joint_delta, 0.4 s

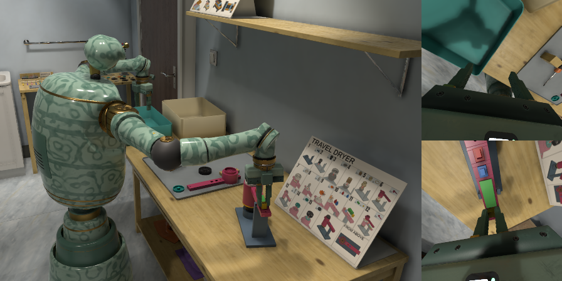R joints 95 97 -82 84 122 -112 -36, 347 -669 169, 1 -9 -100, 86 -51 6, 15. L joints 107 64 -86 116 139 -121 105, 439 301 210, 0 0 -100, 19 -98 0, 80. Torso joints 274. Base. Camera -426 -1387 792, 57 73 -38, 80 -60 3

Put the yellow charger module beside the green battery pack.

R496478502431553477468494 L501500500500501499500500 B500500500
